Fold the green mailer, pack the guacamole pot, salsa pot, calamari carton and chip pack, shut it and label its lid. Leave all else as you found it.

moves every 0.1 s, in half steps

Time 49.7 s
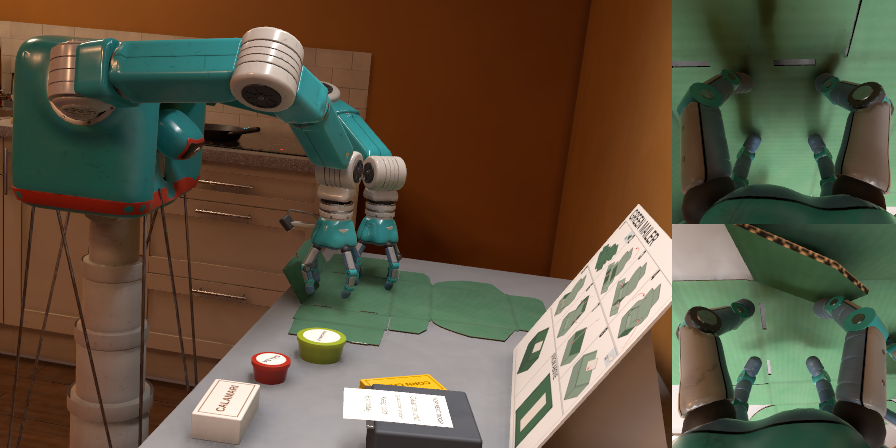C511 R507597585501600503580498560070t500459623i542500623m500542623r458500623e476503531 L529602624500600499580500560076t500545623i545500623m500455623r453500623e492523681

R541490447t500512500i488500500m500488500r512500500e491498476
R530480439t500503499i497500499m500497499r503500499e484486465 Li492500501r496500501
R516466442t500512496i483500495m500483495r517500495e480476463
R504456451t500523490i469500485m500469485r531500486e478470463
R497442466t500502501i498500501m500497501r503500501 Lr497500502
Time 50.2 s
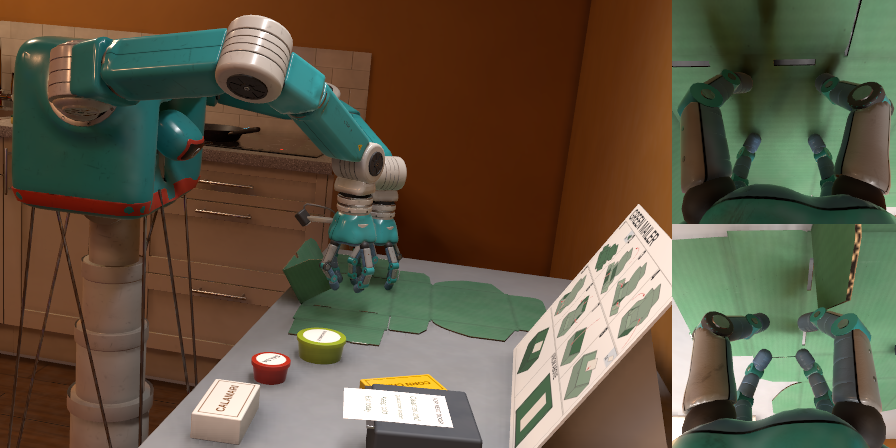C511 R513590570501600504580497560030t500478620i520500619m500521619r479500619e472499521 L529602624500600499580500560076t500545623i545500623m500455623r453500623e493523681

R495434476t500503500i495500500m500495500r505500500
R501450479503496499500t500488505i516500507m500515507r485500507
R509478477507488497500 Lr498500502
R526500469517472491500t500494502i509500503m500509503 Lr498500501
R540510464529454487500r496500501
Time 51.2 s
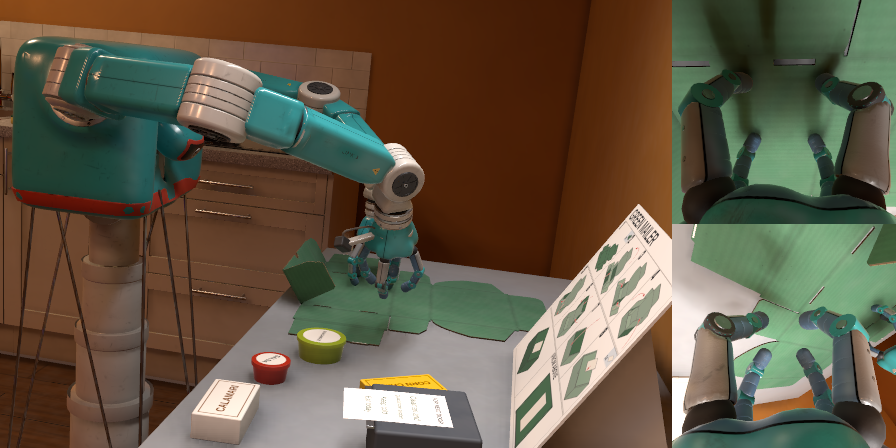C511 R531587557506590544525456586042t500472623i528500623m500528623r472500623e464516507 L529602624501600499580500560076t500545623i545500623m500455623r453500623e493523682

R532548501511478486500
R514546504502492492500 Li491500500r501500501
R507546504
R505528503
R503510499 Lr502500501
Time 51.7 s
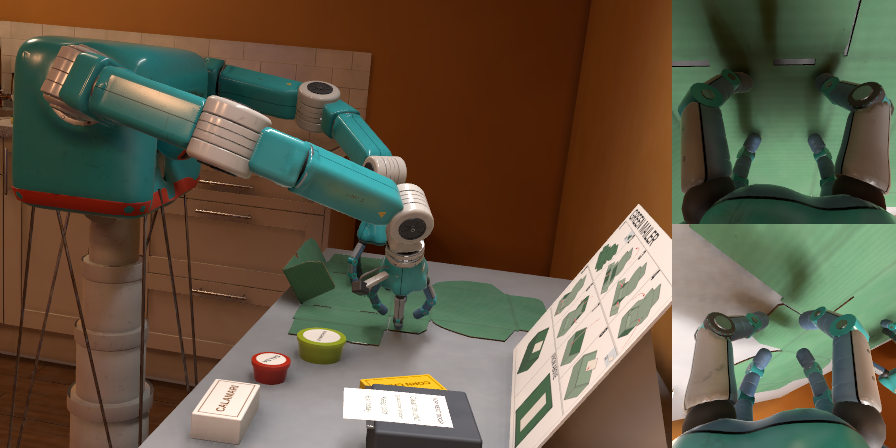C511 R535598558507587549513450586042t500472623i528500623m500528623r472500623e467526512 L529602624500600499580500560076t500545623i545500623m500455623r454500623e492523681

hold
hold
Lr503500501
R503504499
R503508499
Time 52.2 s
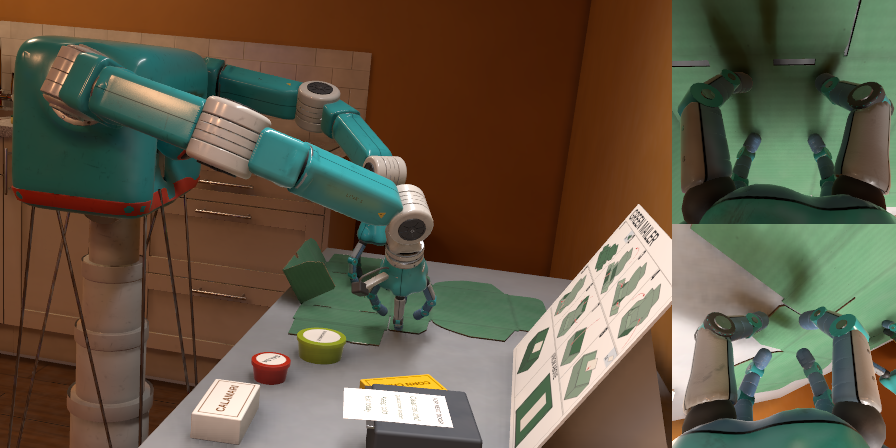C511 R535598558508587549513451586042t500472623i528500623m500528623r472500623e467526512 L529602624500600499580500560076t500545623i545500623m500455623r454500623e492523681

R503512499502498501500 Li490500500r504500501
R503512499 Lm500499500
R503512499
R503512499
R502512501 Lr505500501
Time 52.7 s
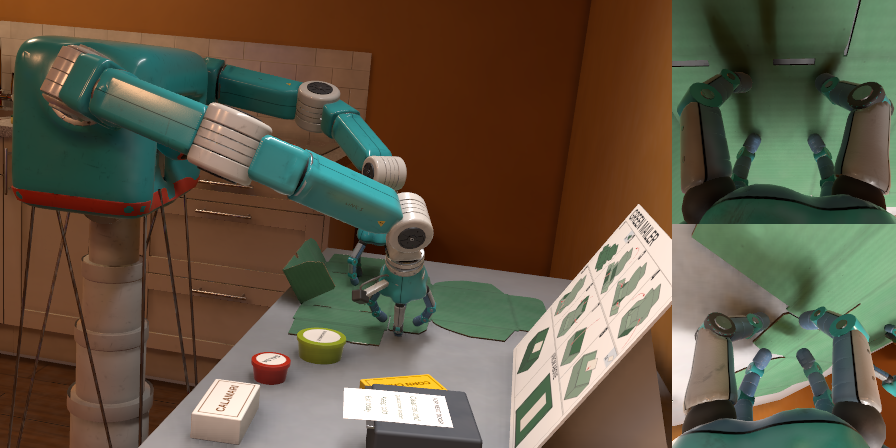C511 R535601558507587550512450586041t500474622i528500623m500528623r472500623e467529513 L529602624501600499580500560076t500545623i546500623m500455623r454500623e492523681

R502498501
hold
Li489500500m500500501r505500501
hold
Lr506500501
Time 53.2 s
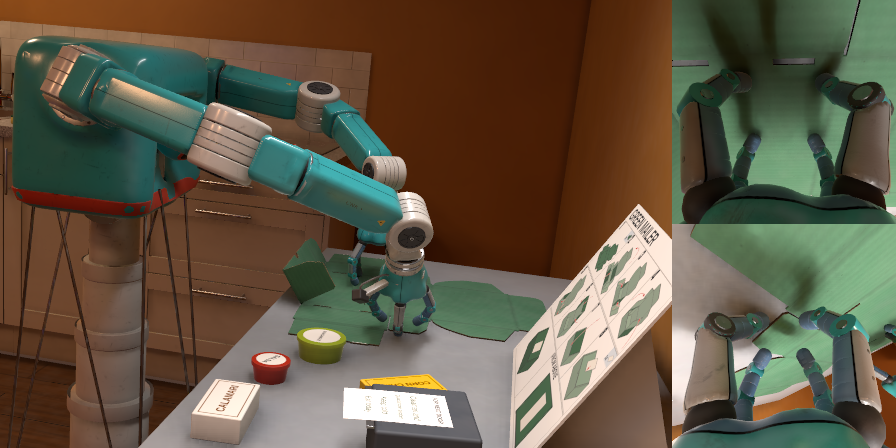C511 R535601558507587550512450586042t500473623i528500623m500528623r472500623e467528513 L529602624501600499580500560076t500545623i546500623m500455623r454500623e492523681

Li488500500
R502500504
R503500514500502500500
R507500520
R507500520 Lr507500501
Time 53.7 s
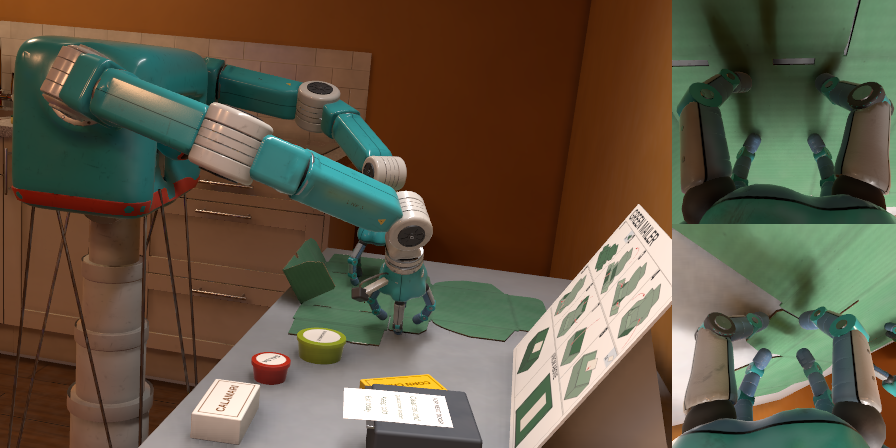C511 R536601561508587549513450586042t500472623i528500623m500528623r472500623e467528514 L529602624501600499580500560076t500545623i546500623m500455623r454500623e492523681

R504500516 Li487500500
R503500514
R503502514
Rt500503500
Li487500500r508500501
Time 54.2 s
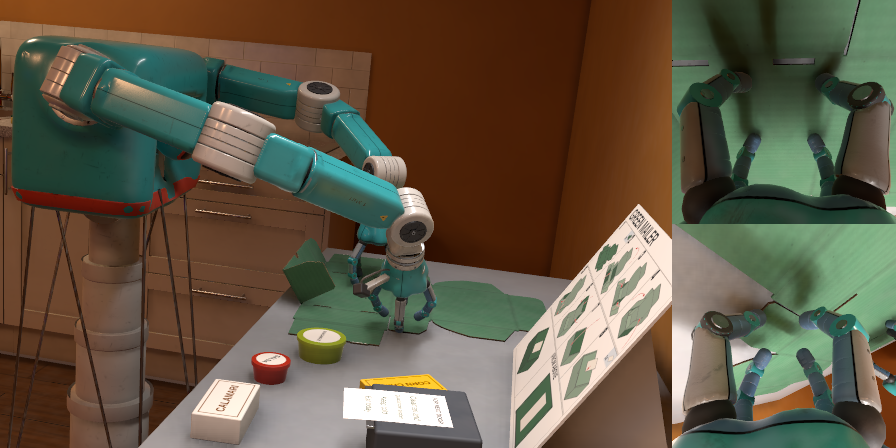C511 R536600563508587549513451586045t500469623i528500623m500528623r472500623e468528515 L529602624501600499580500560076t500545623i546500623m500455623r454500623e492523681

Rt500505500
Li486500500
Rt500506499
hold
R501504510t500506499 Lr509500501
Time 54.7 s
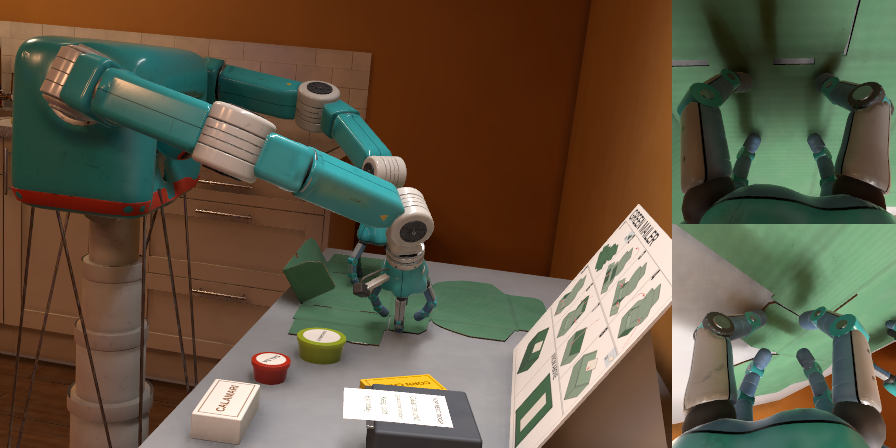C511 R536600563508587548513451586045t500470624i528500623m500528623r472500623e468528515 L529602624501600499580500560076t500545623i546500623m500455623r454500623e492523681

R503498511t500507499
R502488513
R502480513t500508498
R503474514t500510497 Li486500499r509500500
R502470515t500511497
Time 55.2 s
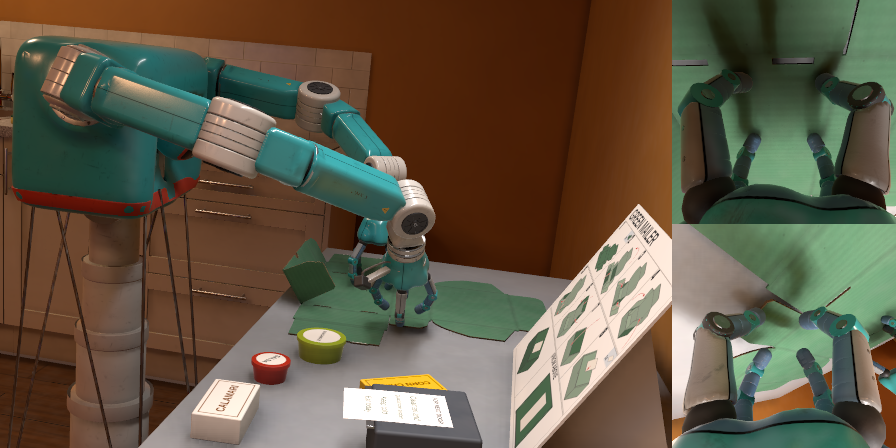C511 R536596563508587548513451586046t500468624i528500623m500528623r472500623e468526514 L529602624501600499580500560076t500545623i545500623m500455623r455500623e492523681

R503468518 Li486500499m500501501
R504470521t500512497
R504472521t500511497 Li493500500
R504476521t500510497 Li497500501
R503484518 L493530503i499500501
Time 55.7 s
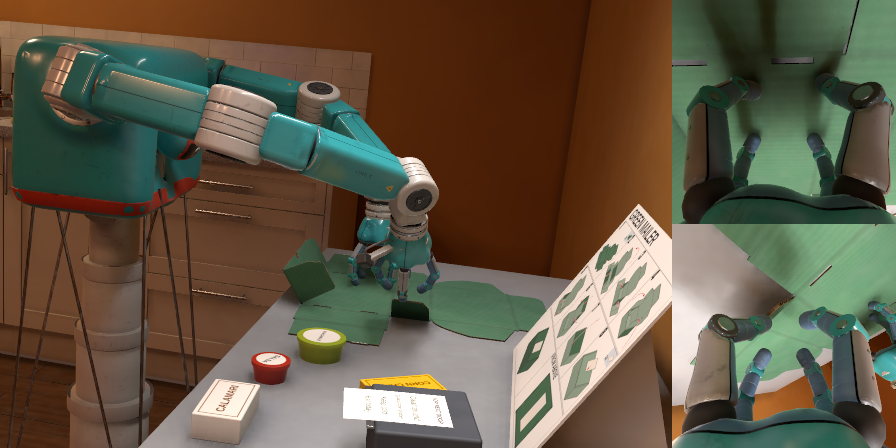C511 R537588566508587548513451586037t500477622i528500623m500528623r472500623e468521514 L529602624501600498580500560076t500545623i536500622m500455623r455500623e492523681

R503494511 Li501500501
Rt500501500 Li503500501
Rt500498500 Lt500499500i505500502
Rt500496501 Li506500502
R500504488t500495501 Li508500502
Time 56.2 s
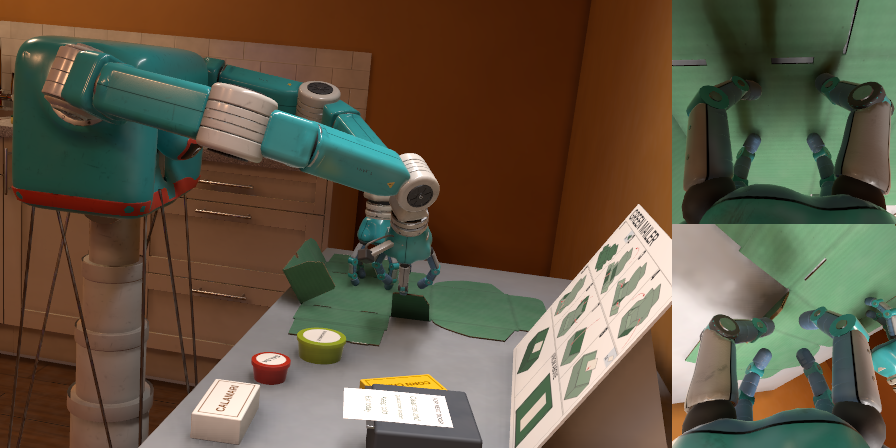C511 R537587568508587549513450586036t500478621i528500623m500528623r472500623e469521514 L529602624501600498580500560076t500545623i536500622m500455623r455500623e492523681

R496510467t500496502 Li510500502
R495528457t500496501 Li512500502
R496552460t500497501 Li513500502
R500558477 Li515500502
R502546497 Li516500502r507500501
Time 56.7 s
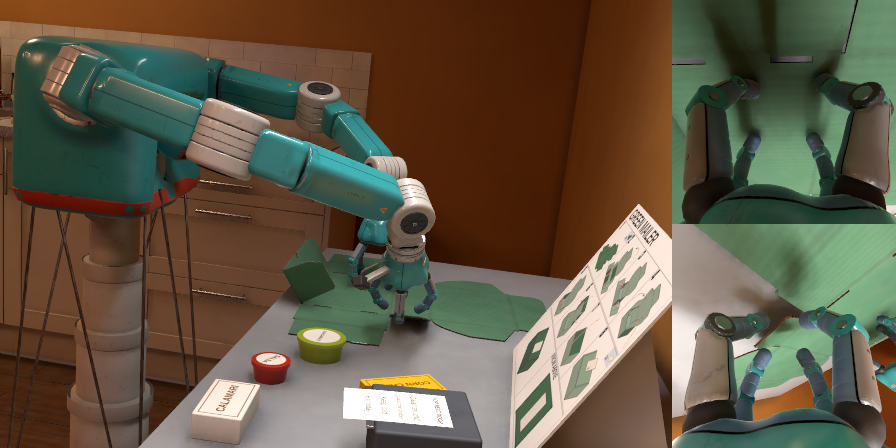C511 R536597559507586550513450586042t500473623i528500623m500528623r472500623e466527512 L529602623501600498580500559076t500545623i537500622m500455623r457500623e492523681

R503528514 Li517500501
R505510526 L491532507i519500501r506500501
R505496531 Li520500501
R505484531e512486512 Li520500501r505500501
R506472529e511476509 Li520500501r504500501
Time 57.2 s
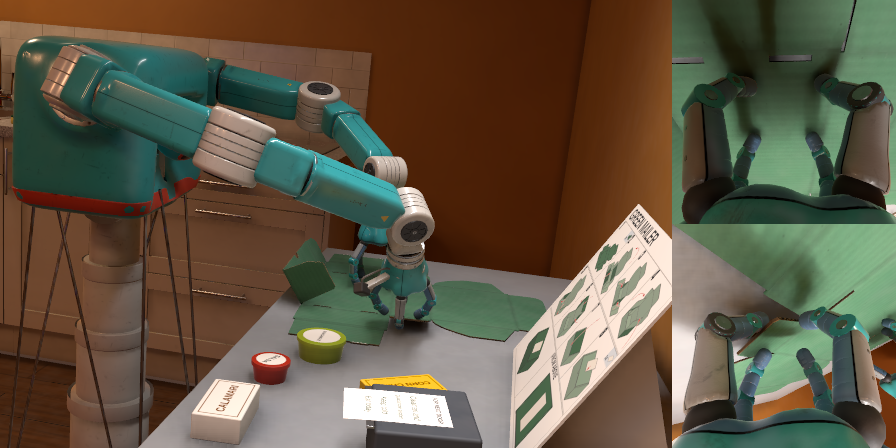C511 R536599566507587549513450586042t500472623i528500623m500528623r472500623e468529515 L529602623501600498580500559075t500544623i541500622m500455623r457500623e492523681

R507456527 Li520500500
R506450534 Li521500500r503500501
R508452545 Li521500500
R509464555 Lr502500501
R511478563
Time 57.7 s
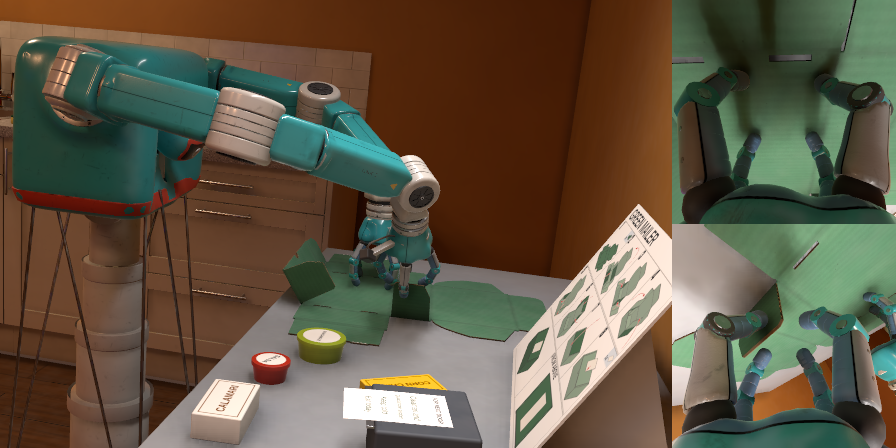C511 R538588576508587549513450586044t500471623i528500623m500528623r472500623e471522519 L529602623501600498580500560075t500544623i548500623m500455623r458500623e492523681

R511494563t500502500 Li513500500r501500500
R511508560e518504544
R509522555e517510545 Li512500500r500500501
R507530546t500502499 Li511500501r500500501
R506536536t500502499 Lt500501500i510500501r499500501
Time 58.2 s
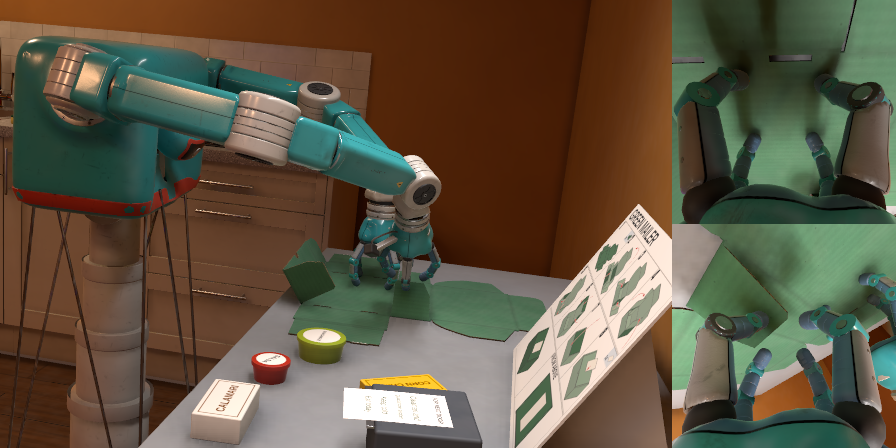C511 R540591592507587549513450586042t500472623i528500623m500528623r472500623e476524531 L529602623500600499580501560075t500544623i548500623m500455623r457500623e492523681

R505536526
R502526515 Li509500501r498500501
R501512505 Li508500501
hold
Li507500501r497500501
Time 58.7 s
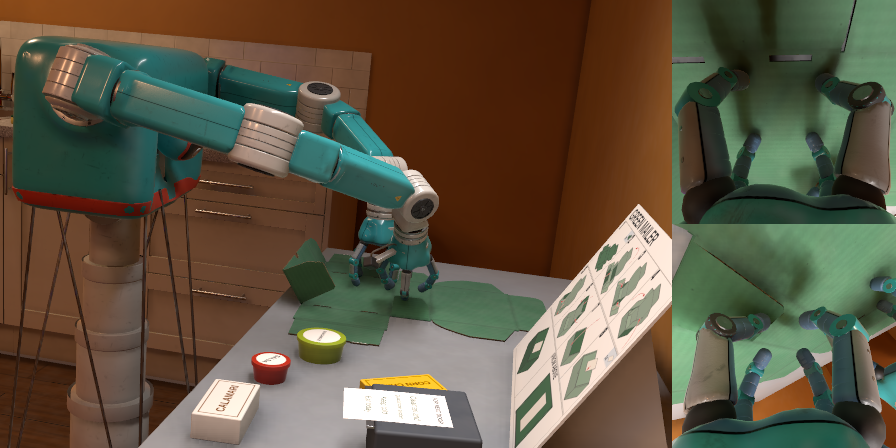C511 R541597596508587549513450586041t500474622i528500623m500528623r472500623e477528535 L529602623500600499580500560076t500545623i548500623m500455623r457500623e492523681

Rt500499501 Li506500501
Li505500501r496500501
Rt500498501
R500498500 Li504500501
Rt500498500 Li503500501r495500501
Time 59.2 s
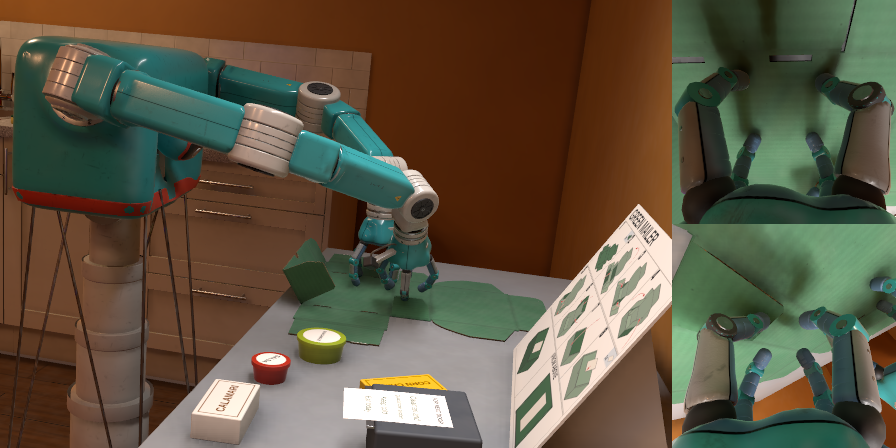C511 R541597595508587549513450586041t500473623i528500623m500528623r472500623e477528535 L529602623500600499580500560076t500545623i548500623m500455623r457500623e492523681

Rt500498500
Li502500502r494500501
Li501500502
R501496498 Lr494500501
R498476487 Li501500501r494500501
R496456472501498503500 Li500500501r494500501
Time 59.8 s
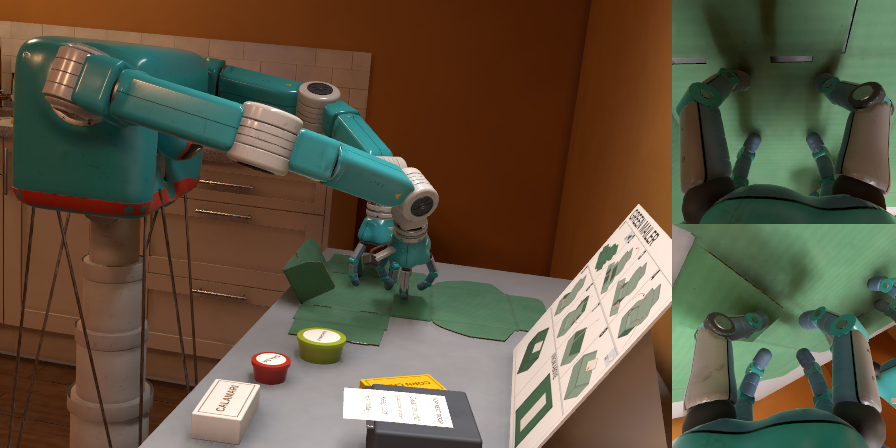C511 R540595594508587549513450586043t500472623i528500623m500528623r472500623e477527533 L529602623500600499580500560076t500545623i547500623m500455623r456500623e492523681

R495456462
R495466462 Li499500501r493500501
R495470453t500501500e486474461 Lm500500501
R492470447
R494462455 Li498500501
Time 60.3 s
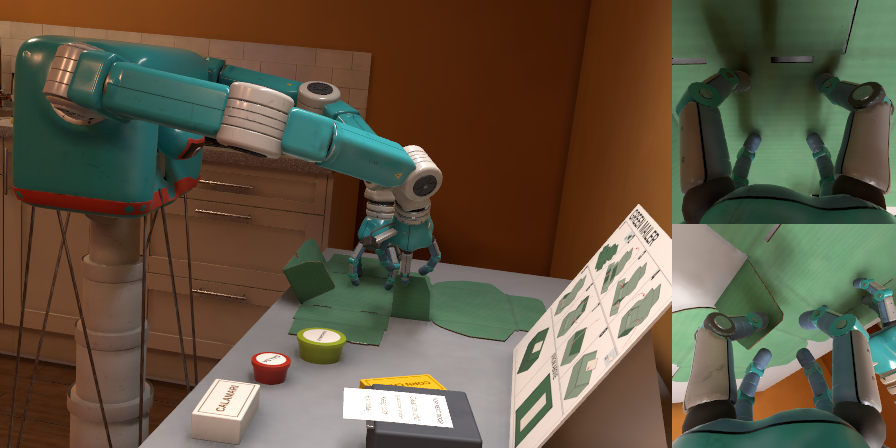C511 R539585582507587550513450586042t500472623i528500623m500528623r472500623e473520522 L529602624500600499580500560076t500545623i547500623m500455623r456500623e492523681

R494458466500500500500
R485468463 Li497500502
R470488449
R450500431 Li497500502r493500502
R437504418e437486418 Li497500502
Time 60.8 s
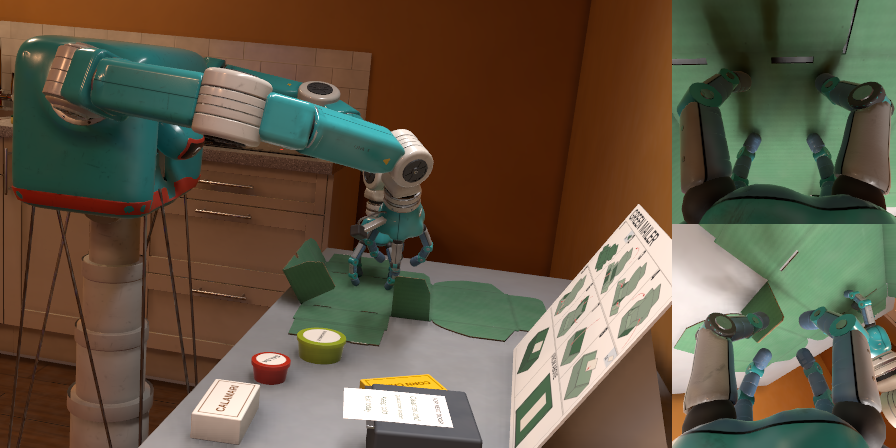C511 R531579568507587549513450586042t500473623i528500623m500528623r472500623e465516508 L529602624500600499580500560076t500545623i546500623m500455623r455500623e492523681

R438506412e436484427 Li496500501
R455512412 Lr493500501
R473534412 L493532503r493500501
R484562418 Li496500501
R496564444
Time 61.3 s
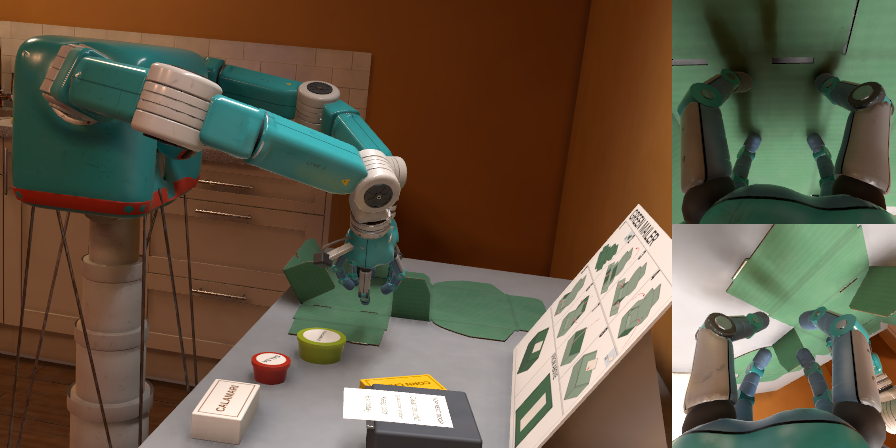C511 R520586544507586550513450585042t500473623i528500623m500528623r472500623e451517494 L529602624501600499580500560076t500545623i546500623m500455623r455500623e492523681

R499558474
R501552494e505522508 Li495500501m500499501
R503542502
R505524503
hold
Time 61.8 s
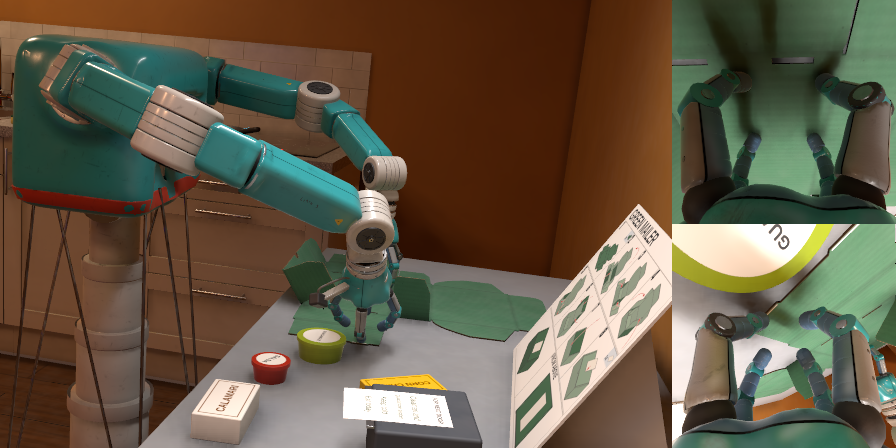C511 R519599542506586550513450585042t500473623i528500623m500528623r472500623e452524495 L529602624501600499580500560076t500545623i546500623m500455623r455500623e492523681

hold
R502498501 Li494500501
hold
R503504499
R503510499
R502512501
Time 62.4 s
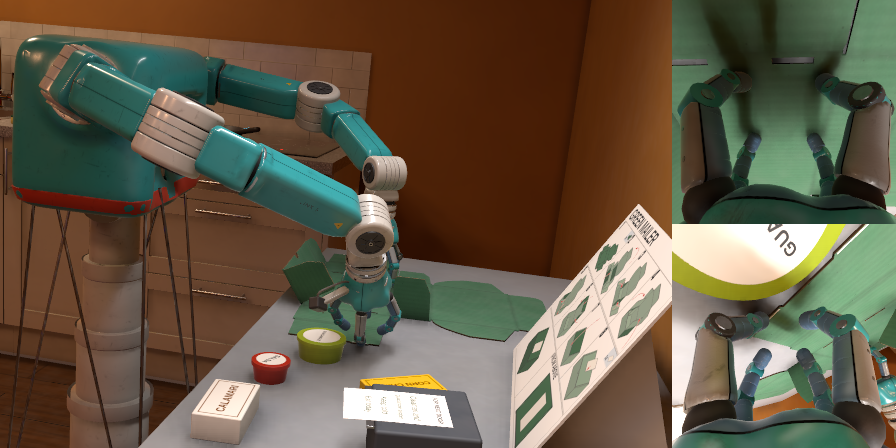C511 R519600541507586550513450585042t500473623i528500623m500528623r472500623e452524496 L529602624501600499580500560076t500545623i546500623m500455623r455500623e492523681

R503510502498500499500 Li493500500
R504510500
R503500499
Rt500497501
hold
Li492500501
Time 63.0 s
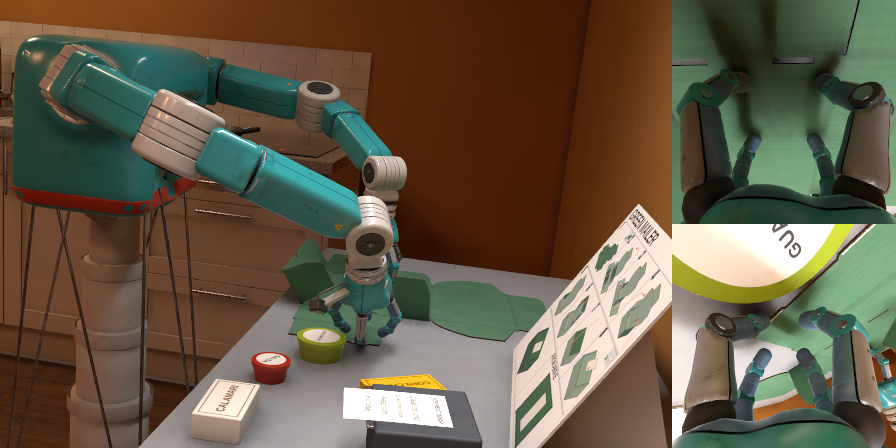C511 R520601542507587549512450586041t500473623i528500623m500528623r472500623e453525496 L529602624501600499580500560076t500545623i546500623m500455623r455500623e492523681

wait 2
R502500501t500498501 Lr494500500
R502500508 Li491500500m500498500
R505500519502500501500t500498501
R505500524
R506502522
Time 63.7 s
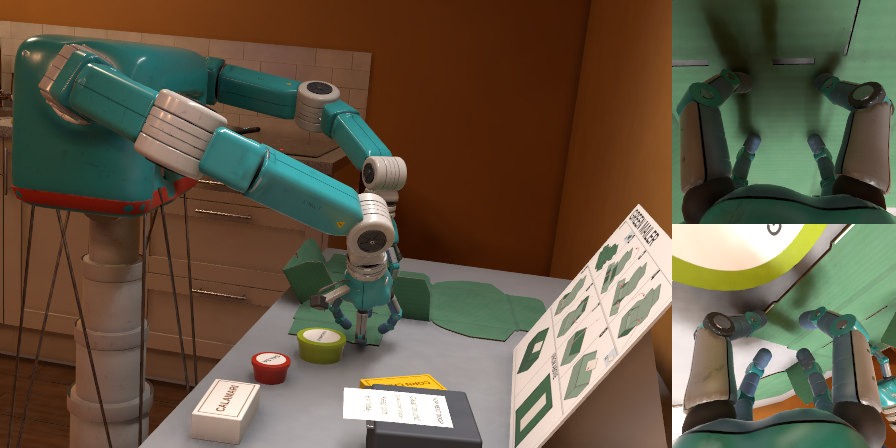C511 R520600544507587549513451586045t500470624i528500623m500528623r472500623e453525496 L529602624501600499580500560076t500545623i545500623m500455622r454500622e492523681

R505504519 Li491500501r495500501
Rt500502500
R503508514t500504499 Lm500499502r496500502
Rt500505499 Lt500499500
Rt500506499
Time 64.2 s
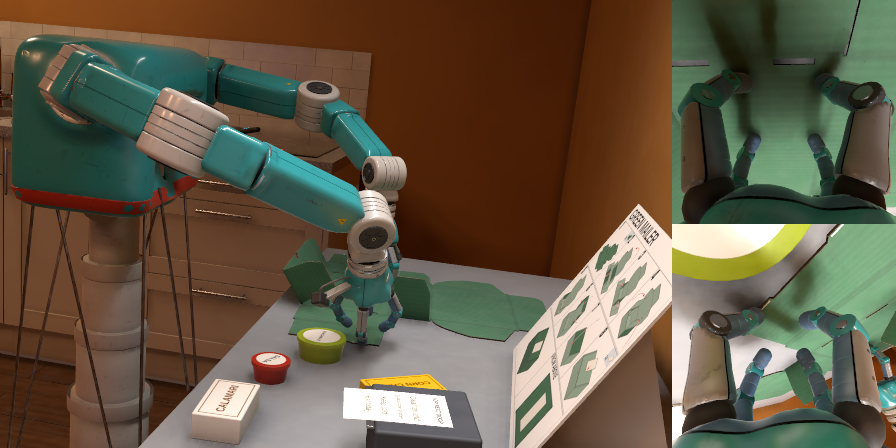C511 R520600545507587548513451586047t500467624i528500623m500528623r472500623e454524497 L529602624501600499580500560076t500545623i545500623m500455623r454500623e492523681

Rt500508499
R503508514t500509499 Lr497500502
hold
Rt500510499
R502504515t500511498 Lr497500501
R502498515
R502488515t500512497 Lr498500501
R504480516t500514497
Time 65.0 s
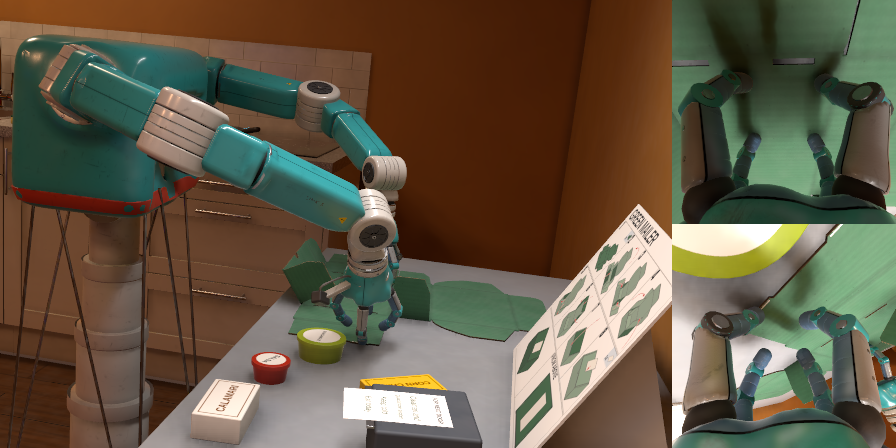C511 R520599545507588548513452587048t500467625i528500623m500528623r472500623e454524497 L529602624501600499580500560075t500544623i545500623m500455623r454500623e492523681

R503472518t500515496
R504468521t500516496
R505468524t500517495
R505472526t500518495 Lr499500501
R505474526t500517494 Li491500500
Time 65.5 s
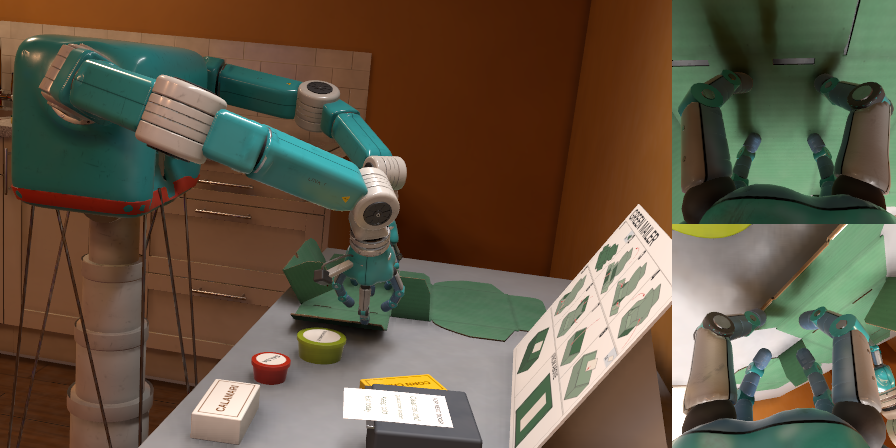C511 R520591546507588548513452587045t500470624i528500623m500528623r472500623e453520496 L529602624501600499580500560075t500544623i545500623m500455623r454500623e492523681

R505478526t500516495
R504488521t500513495
Rt500507498
Rt500501500 Lr500500501
Rt500497502 Lm500498500
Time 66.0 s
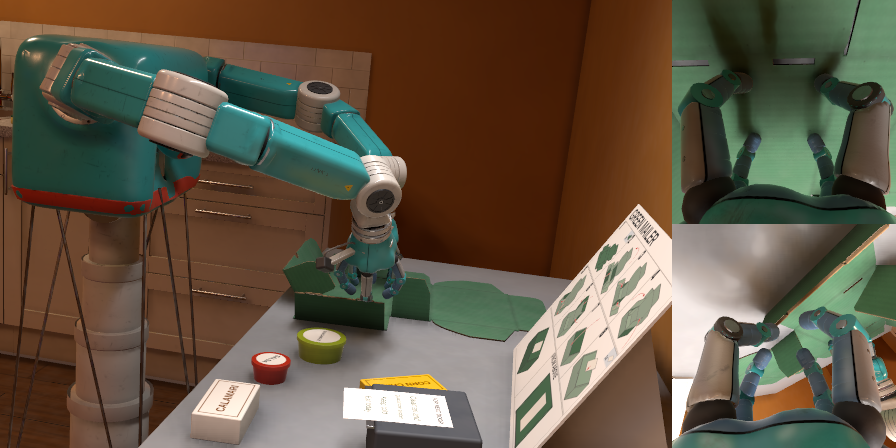C511 R521587549507587549513451586030t500485619i528500623m500528623r472500623e454518496 L529602624500600499580500560075t500544623i545500623m500455623r454500623e492523681

R503500499500500500500t500494503
R499506483502500501500t500493503
R495516465t500493503
R495536457t500493502 Lr501500501
R498556464
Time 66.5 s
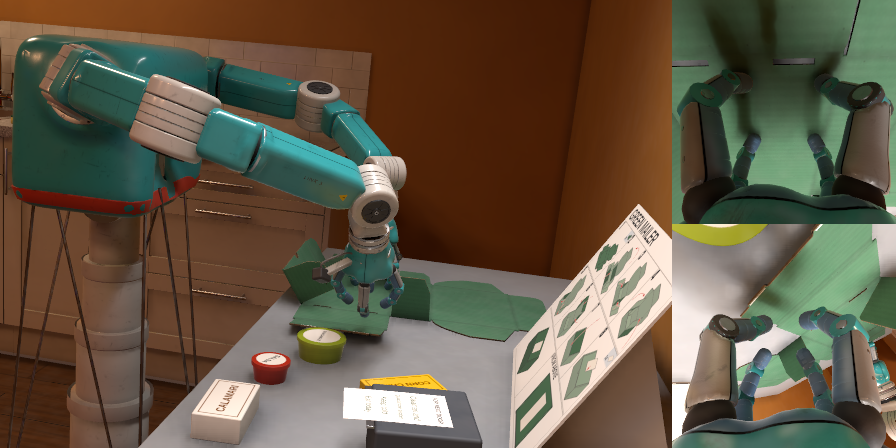C511 R520591543507587550513450586039t500476623i528500623m500528623r472500623e451521494 L529602624501600499580500560076t500544623i545500623m500455623r454500623e492523681

R503556483 Lm500499501
R503542502
R506522517t500499500 Li490500501r502500501
R507506527
R502494532e510490506
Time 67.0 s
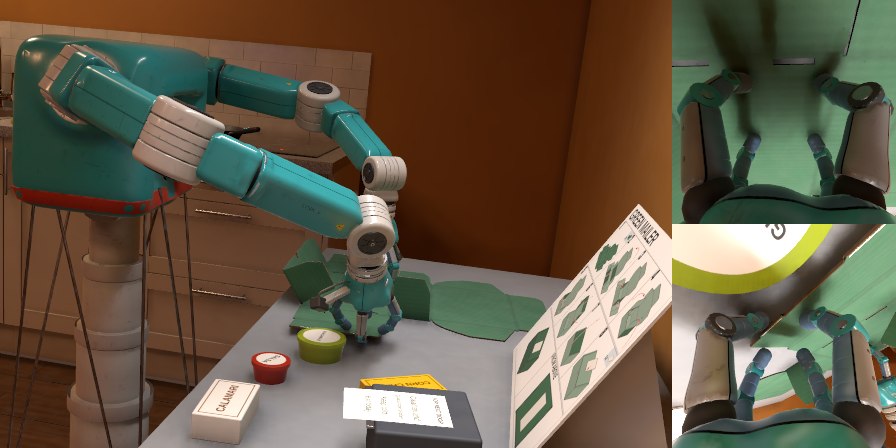C511 R520601545507586550513450586042t500472623i528500623m500528623r472500623e453527496 L529602624501600499580500560076t500544623i545500623m500455623r454500623e492523681

R492484533e503480499
R482456534e494468490
R474426536e485452482 Lr503500502
R474410552t500501500e491446488 Lm500499502
R479402571e502444501
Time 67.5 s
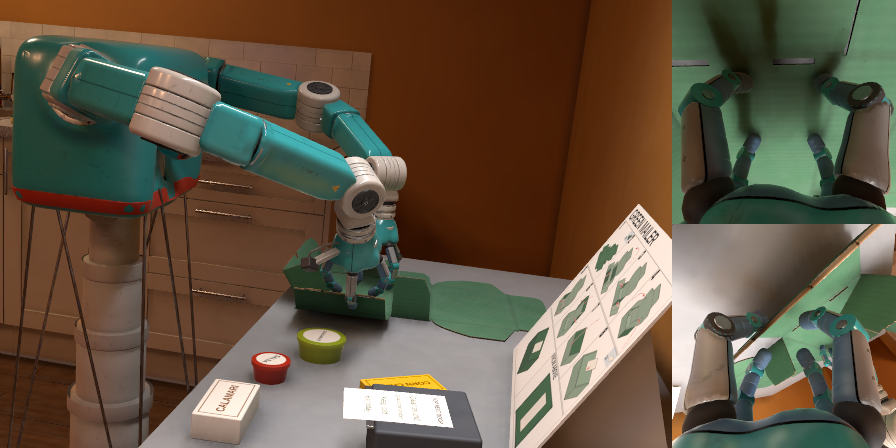C511 R515586555507587549513450586044t500471624i528500623m500528623r472500623e452516494 L529602624501600499580500560076t500544623i545500623m500455623r454500623e492523681

R486416590e519452516
R495432602t500503499e534464532 Lr503500501
R505458612e548482548 Li490500500r503500501
R517476615e558490563 Lr504500501
R519502612t500503499e561502569 Lm500498501
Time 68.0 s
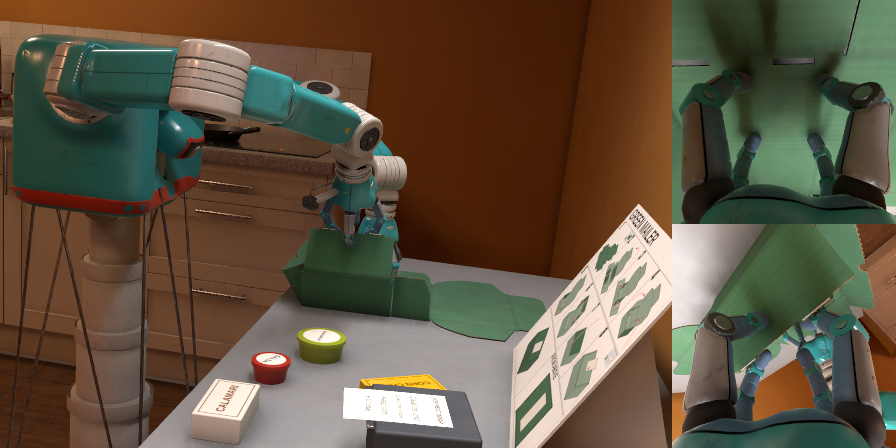C511 R513570583507587549513450586043t500471623i528500623m500528623r472500623e462507505 L529602624500600499580500560075t500544623i545500623m500455624r454500623e492523681

R518522606e555514575
R518536587e543522565
R516544570503500499500t500503499i499500500e531526553 Lm500498500
R512538549t500502500i500500499e522526541 Li490500499
R507532535 Lr505500500
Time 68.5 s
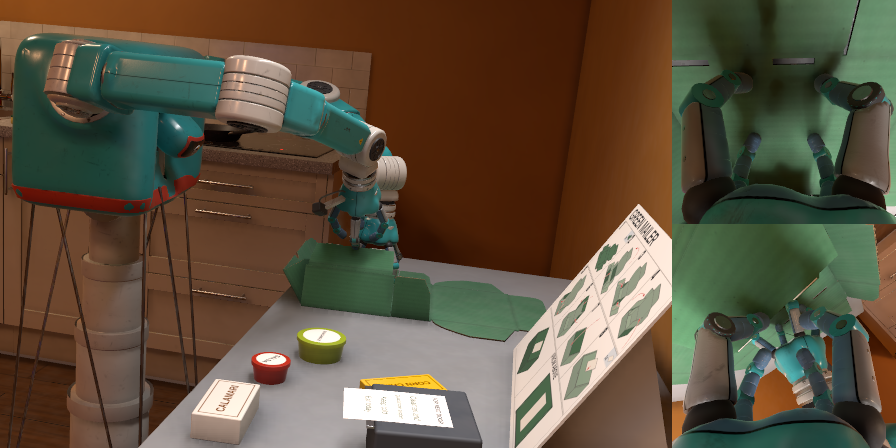C511 R517578606507587549512450586041t500473622i527500623m500528623r472500623e473512522 L529602624501600499580500560075t500544623i545500623m500455623r454500623e492523681

R506518517
L496530502
Rt500498501i500500501 Li490500500
Rt500497501
Lt500501500
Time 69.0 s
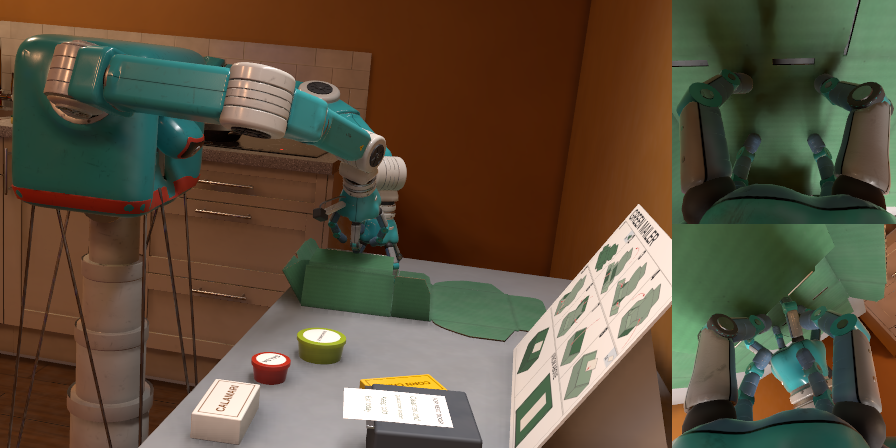C511 R517580608507587550512450586039t500475622i528500623m500528623r472500623e474514524 L529602624501600499580500560076t500544623i545500623m500455623r454500623e492523681

R501498494t500491501i504500500m500505500r496500500 Lm500499501r506500501
R497478470t500486501i508500500m500508500r492500500 Li490500501
R494456443t500484501
R491448418t500485501
R488450402t500490500e451468426 L496518502e499518495
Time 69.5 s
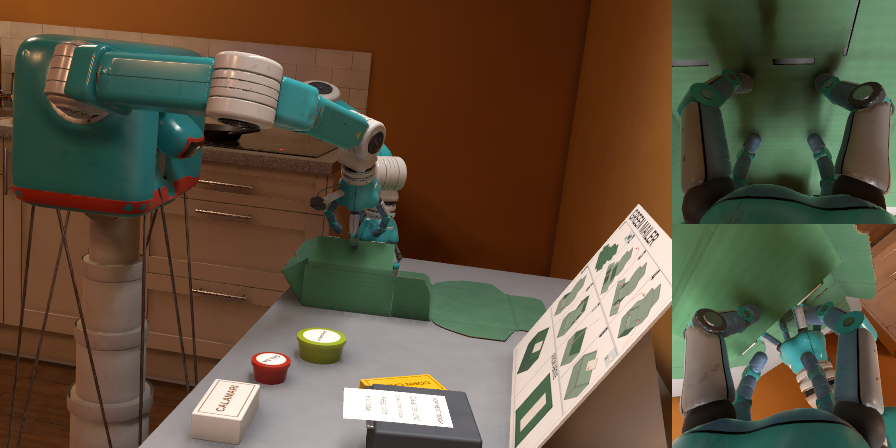C511 R516572597507586550513450586061t500461623i535500623m500535623r465500623e469510514 L529602624501600499580500560076t500545623i545500623m500455623r454500623e492523681

R486458394499500502500 L495472504r507500501e505478508
R486460399t500499500 L494424506504500500500r507500501
R486456429t500506500 L497396505i502500500r501500500
R490452466t500508500 L493408508502498501500i507500500m500501500r496500500
R499458502499502502500 L494438515500492500500i508500500
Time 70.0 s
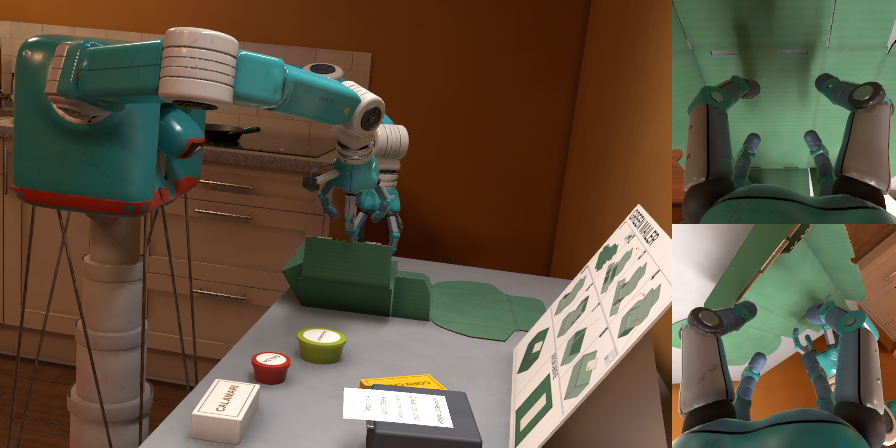C511 R513561575507587549513450586062t500461623i536500623m500535623r464500623e457503499 L528584625500600501580499560077t500545623i539500624m500454624r459500624e493511685

R506472525495508504500 L489460519500482500500
R511494537485524510500e512490514 L475472530500462500500e501468538
R517512542475542515500e545464562 L464476541500442500500
R522526548466558522500e560454591 L458480552502430501500
R525536548461566523500e563466610 L457486556500424500500
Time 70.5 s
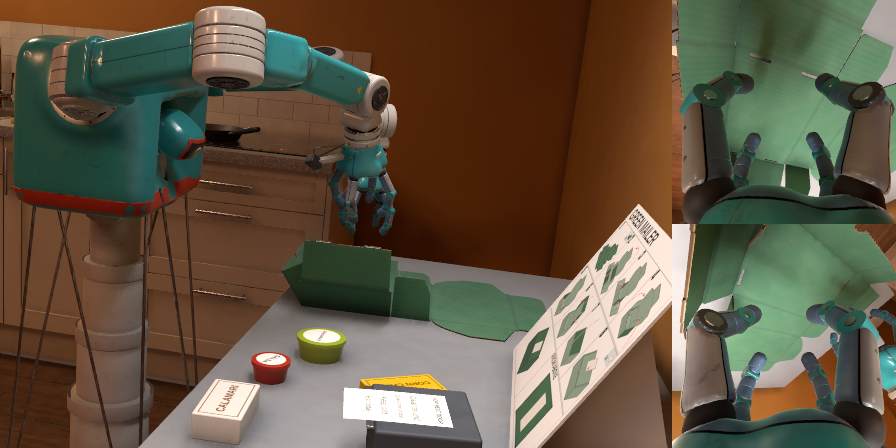C511 R517561584508595531544469584059t500464623i536500623m500536623r464500623e466496513 L521576635499600501549499587077t500545623i544500624m500455624r456500624e493502697

R524548542461566523500 L456492555501424498500
R522550534465558519500 L457496553500428500500
R512554523476540513500 L458500559499426502500
R506562513487522506500 L457504565499424502500
R502582504496510502500 L456508562499426502500e477486566
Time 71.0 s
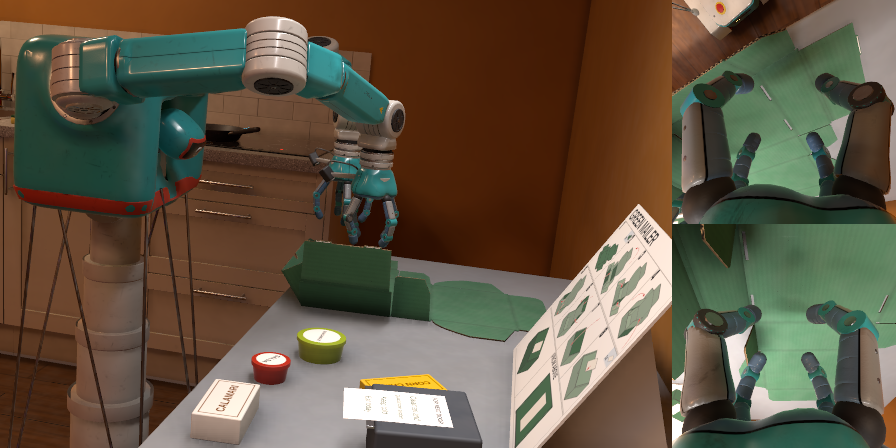C511 R522577592500600501580500560059t500464623i536500623m500536623r464500623e478499538 L509576651499600499478500598077t500545623i544500624m500455624r456500624e489497716

R497594501 L459512557496432502500e477488554
R497586501500500500500 L472516544497448501500
R498572499e505542515 L483522529499468502500
R500560500 L490536513499484502500
R500546500 L497552501
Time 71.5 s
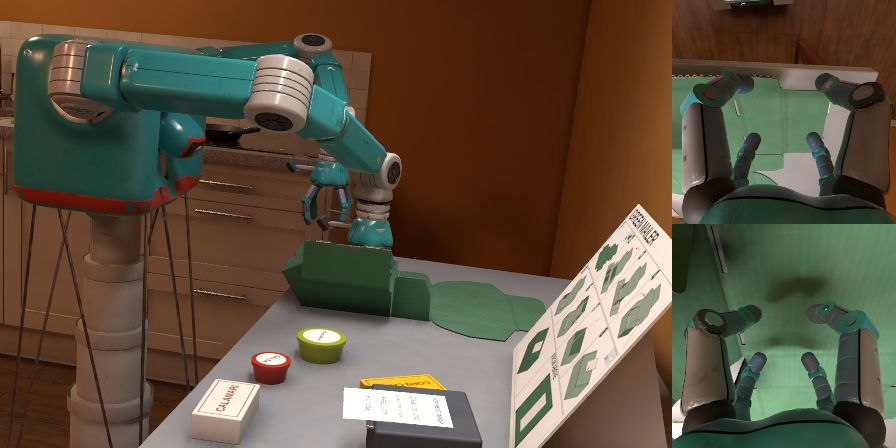C511 R522599592499600500581500559059t500464623i536500623m500536623r464500623e480513542 L502583661498600496440502580077t500545623i544500624m500455624r456500624e485497725

R498524499 L503572495
L506574494
R497496501 L502544497
L498512499
hold
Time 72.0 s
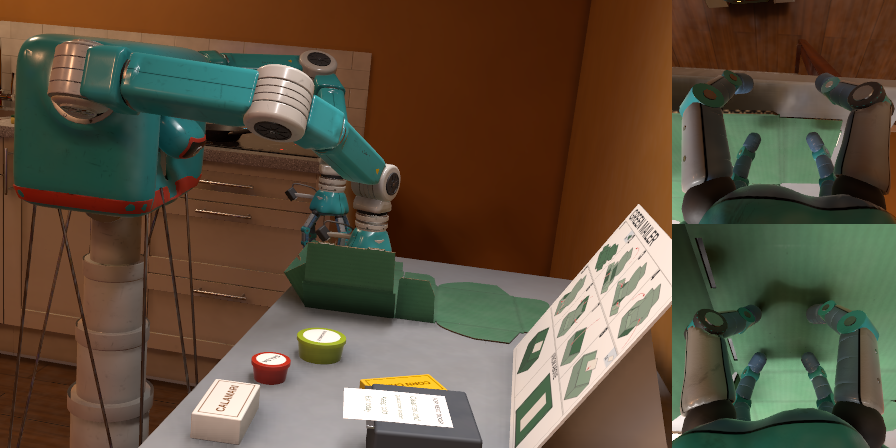C511 R522602592500600500580500559059t500464623i536500623m500536623r464500623e480515542 L503597660498600496440502580077t500545623i544500624m500455624r456500624e488506722

hold
hold
hold
R497496501
hold
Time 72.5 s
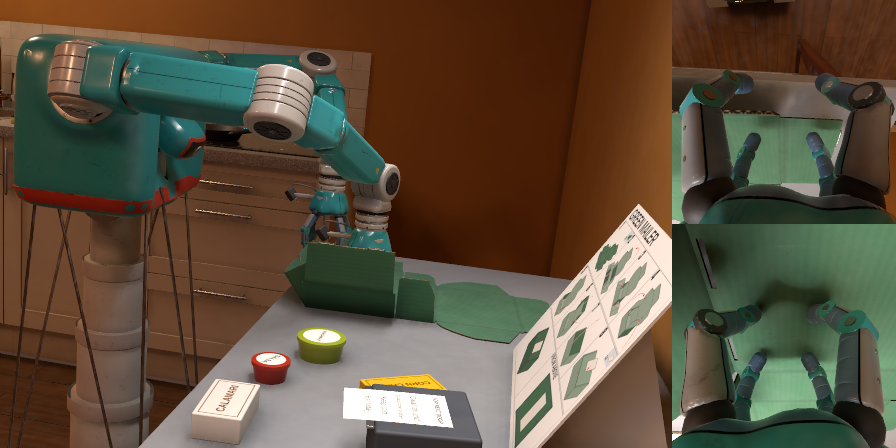C511 R522602592500600500580500559059t500464623i536500623m500536623r464500623e480515542 L503597660498600496440502580077t500545623i544500624m500455624r456500624e488506722

R498496499
R498496499
hold
hold
R497502501
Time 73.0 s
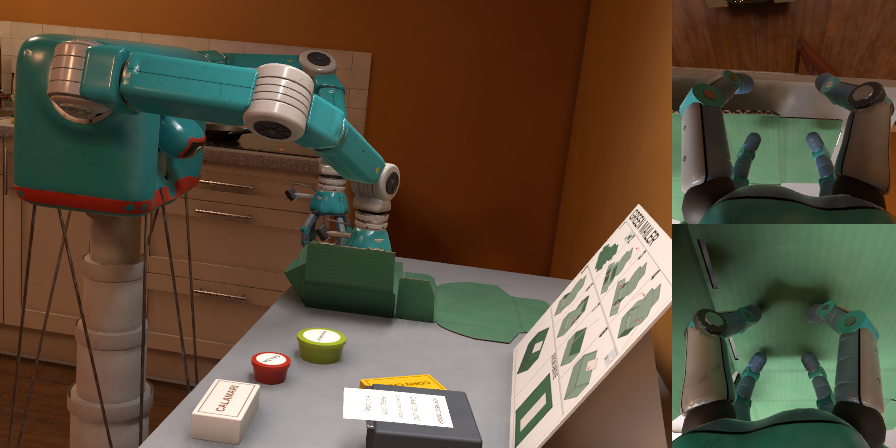C511 R521602591500600500580500559059t500464623i536500623m500536623r464500623e480515542 L503597660498600496440502580077t500545623i544500624m500455624r456500624e488506722

R497506501
R498510499
R498512499
R498516499
R498520499
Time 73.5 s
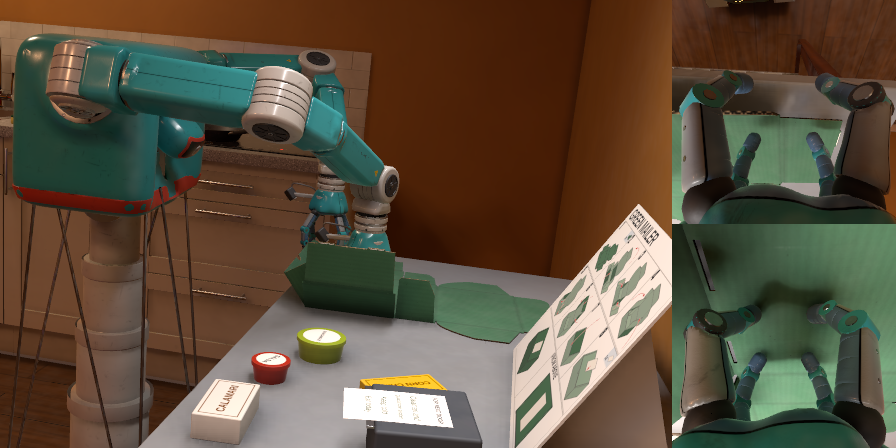C511 R521603592500600500581500559058t500464623i536500623m500535623r465500623e480516542 L503597660498600496440502580077t500545623i544500624m500455624r456500624e488506722

R498522499
hold
hold
R498524499r499500501 L527500505501500498500
R498526499i499500501 L551502507502500497500
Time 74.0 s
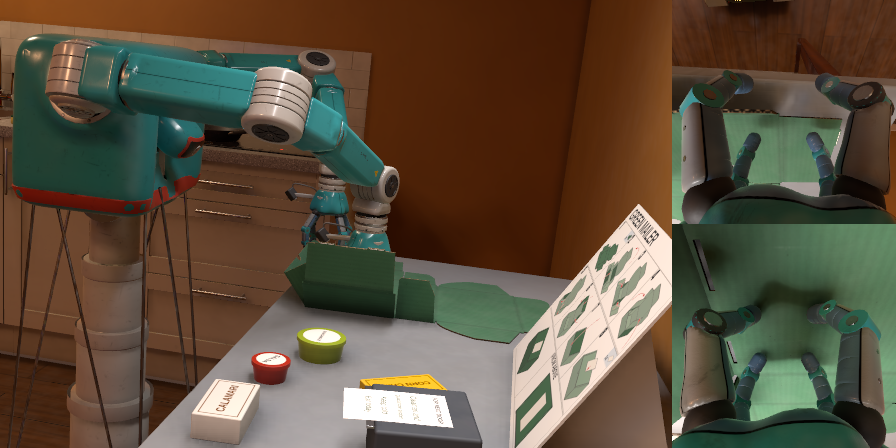C511 R521603592500600500581500559059t500464623i536500623m500536623r464500622e480516542 L505597661499600496440502580077t500545623i544500624m500455624r456500624e488507722

R498530499t500501501 L561502499
Rr499500502 L563500489
L559500472
Rm500501501 L555500458i500500499e515514451
L543498444e516512442
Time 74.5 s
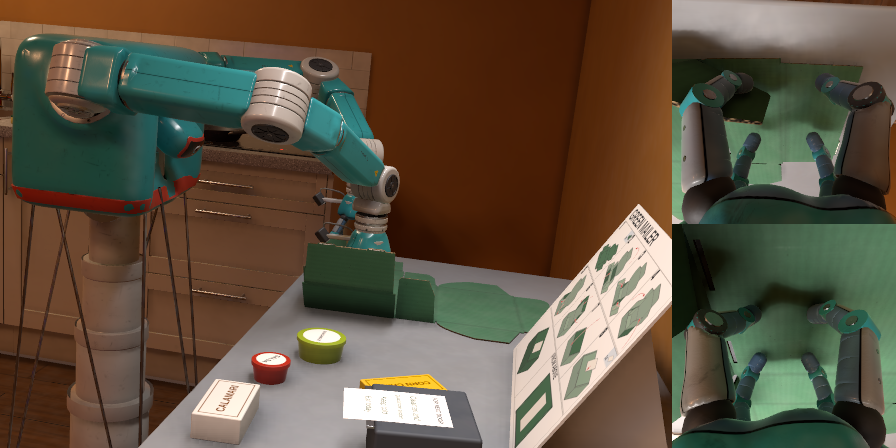C511 R521603592500600500581500559058t500464623i536500623m500536623r465500623e480516543 L520597656500600497440502580077t500545623i544500623m500455624r456500624e491510714

L529498436e514510438
L509500433e511508439
Ri498500501 L497500435i501500500
L482502445
R498530499 L474500454
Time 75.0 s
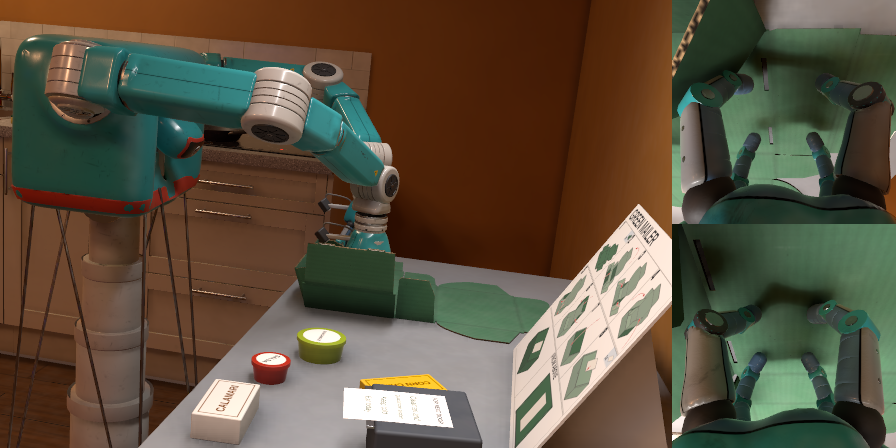C511 R521603592500600500581500559058t500464623i536500623m500535623r465500623e480516543 L521597639500600497440502580077t500545623i544500623m500455624r456500624e494513699

L468498464i502500500
Rt500502500r498500502 L465498472
L468500483
L475500492
L488500497i502500501
